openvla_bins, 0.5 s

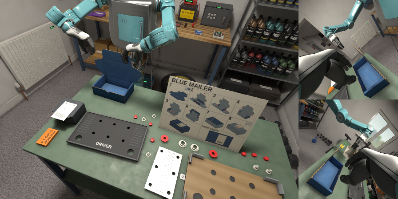R -340 -270 887, 14 75 64, 93 12 -35, 29, tips 15 25 124, 22 69 125, 5 69 125. L -98 -198 836, -25 63 74, 90 43 -5, 29, tips 15 -25 124, 21 -69 126, 4 -69 125. Base. Camera 1540, 6 -71 -70

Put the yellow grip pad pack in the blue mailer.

114 131 143 129 126 130 108 128 123 128 128 133 128 128 133 128 139 131 137 130 118 115 110 128 136 128 128 121 128 128 121 128 128 128 128
